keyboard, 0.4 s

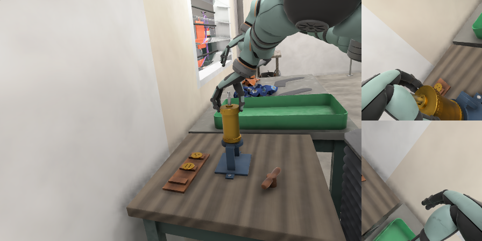R 211 97 951, 0 100 0, -96 0 30, 81, tips 13 -10 103, 18 89 104, 3 90 105. L 122 198 669, 0 100 -1, 87 0 -50, 51, tips 12 -7 104, 18 -71 105, 3 -71 105. Camera 391, -4 31 95, 99 14 0

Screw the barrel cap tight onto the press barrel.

L> d1 s1 e44 x15
